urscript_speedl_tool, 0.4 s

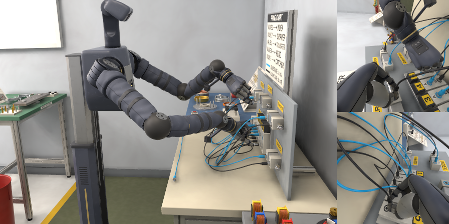R 343 515 1361, 75 65 -11, 14 0 99, 0, tips 12 37 124, 16 58 126, 6 45 63, -10 43 56, -22 41 51. L 346 339 1412, 75 65 -7, 10 0 100, 0, tips 12 -37 124, 17 -58 126, 7 -45 63, -10 -43 56, -22 -42 51. Base. Camera 604, -1 26 97, 100 3 0

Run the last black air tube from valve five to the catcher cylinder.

speedl(in_tool([0.001, -0.006, 0.036, -0.02, 0.01, -0.02]), a=5) # right
rq_move(255) # right
set_thumb([-0.002, -0.018, 0.006]) # right
set_index([-0.003, 0.017, 0.005]) # right
set_middle([0.001, -0.002, 0.003]) # right
set_ring([0.000, 0.000, 0.000]) # right
set_little([0.002, 0.000, 0.003]) # right
speedl(in_tool([-0.010, -0.004, 0.027, 0.01, 0.00, 0.01]), a=5) # left
rq_move(254) # left
set_thumb([0.003, 0.015, 0.007]) # left
set_index([-0.004, -0.016, 0.005]) # left
set_middle([0.000, 0.000, 0.000]) # left
set_ring([0.000, 0.000, 0.000]) # left
set_little([0.000, 0.000, 0.000]) # left
set_base([0.000, 0.000, 0.000])
